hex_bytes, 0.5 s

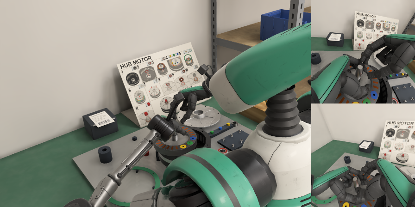R 27 549 930, -49 78 -40, -62 1 78, 31, tips 15 23 124, 25 69 126, 6 70 126, -10 40 66, -21 39 60. L 27 595 920, 58 69 45, 62 -1 -78, 35, tips 15 -22 124, 24 -71 126, 6 -72 126, -10 -40 66, -21 -39 60. Base. Camera 742, -4 46 88, 100 9 0

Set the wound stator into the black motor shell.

83C8168E48BA9BE716B0C8008008007F47F280080B7EB7ED8008008008008008007117C97B88CE66175CA6B8017F680D7EC7FA7F57FE80E7ED800800800800800800800800800
